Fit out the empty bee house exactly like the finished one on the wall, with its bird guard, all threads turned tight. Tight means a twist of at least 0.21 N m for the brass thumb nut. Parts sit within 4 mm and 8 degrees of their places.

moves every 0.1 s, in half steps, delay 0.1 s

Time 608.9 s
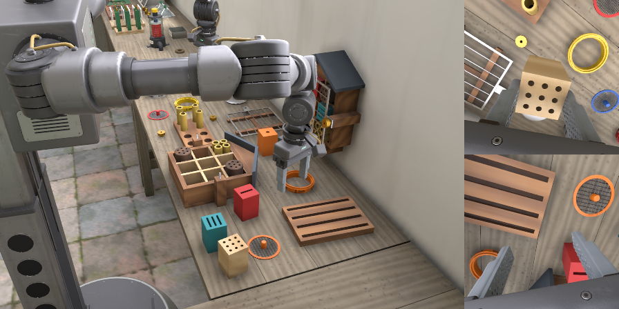C533 R539662470500600500427500432074e513566422 L478649629500600501436499577051e422561640

L500500383498512499500e540478479
L498500380498512501500e550478473
L498500382498512501500
L500500383499512502500
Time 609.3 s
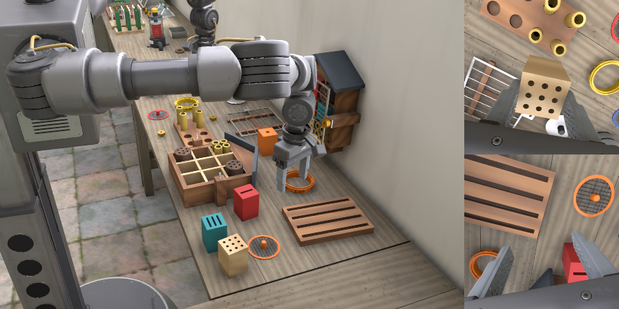C533 R539662470500600500427500432074e513566422 L478649604500600501443500582051e431557635

L499502385500512500500
L498502382498512499500
L500500383498512499500
L499500385499512502500e578488434
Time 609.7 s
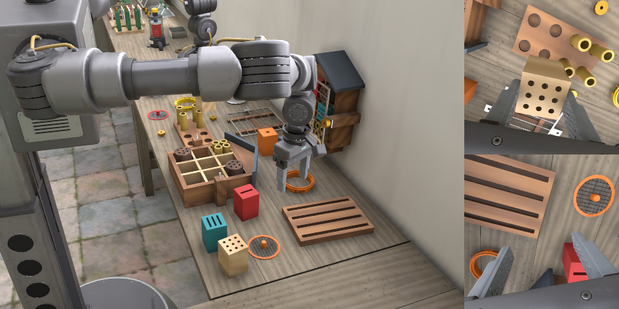C533 R539662470500600500427500432074e513566422 L478649579501600501451500587051e446556625

L499500385499512502500e579488424
L500498383500512500500e577492419
L498498382498514499500e572496413
L499500387498512499500e566498407
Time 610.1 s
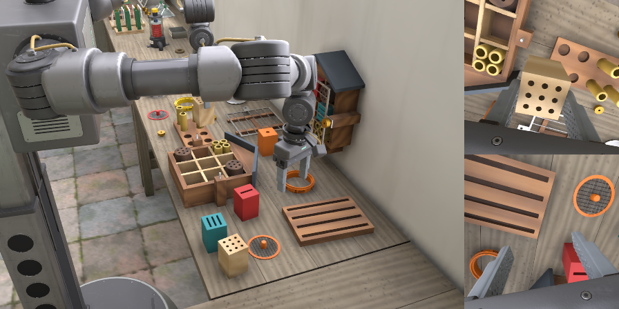C533 R539662470500600500427500432074e513566422 L478649554500600501459499591051e463554607

L497506391500512500500e562504406
L498514403500510500500e551512413
L499532433498508499500e535526440
L501548469
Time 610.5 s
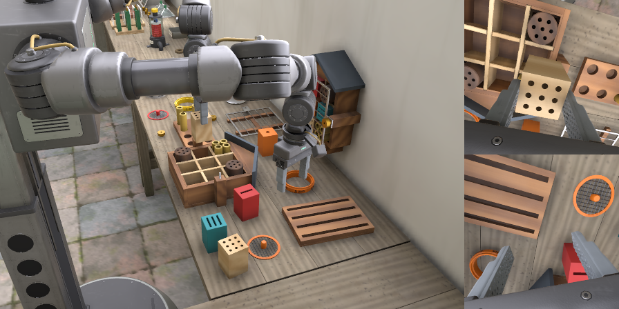C533 R539662470500600500427500432074e513566422 L477653534500600501466500594051e474557589

L500550494
L499540502500500500500
L499522502
hold
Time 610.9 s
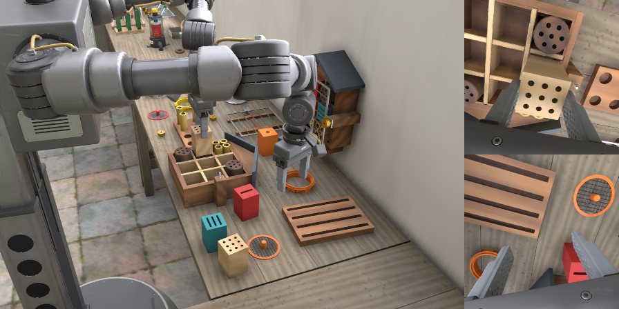C533 R539662471500600500427500432074e513566422 L477661534500600500467500594051e476565587

hold
hold
L498502499
L498504499
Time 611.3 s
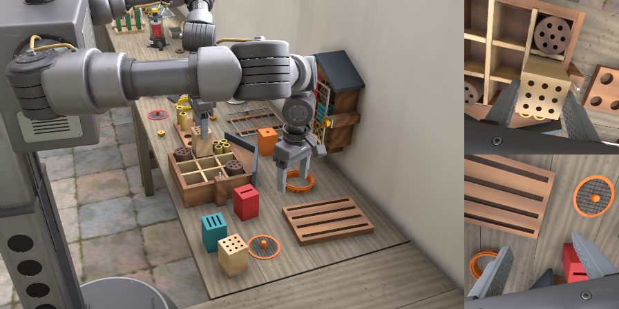C533 R539662470500600500427500432074e513566421 L477661533500600500467500594051e476565587

L498510499
L500514500
L500524500
L500532500
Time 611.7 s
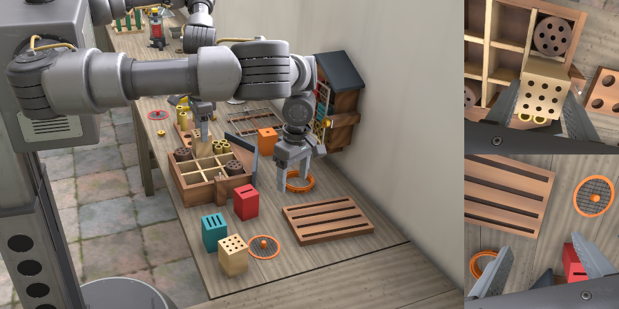C533 R539662470500600500427500432074e513566421 L477665533500600500466500594051e476568587

L500544500
L500552500
L498548499
L500534500
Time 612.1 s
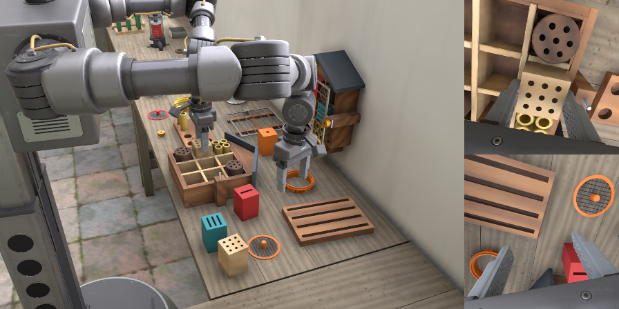C533 R539662470500600500427500432074e513566421 L477675533500600500467500594051e477576586

L500516500
hold
hold
L500500500500500500510
L500500500500500500505
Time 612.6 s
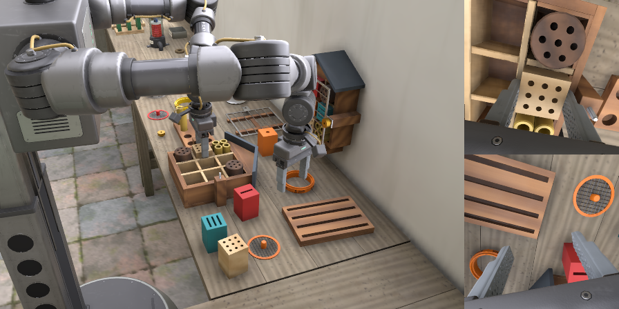C533 R539662470500600500427500432074e513566422 L477677533500600500467500594051e477578586

hold
hold
L498490499
L498472499
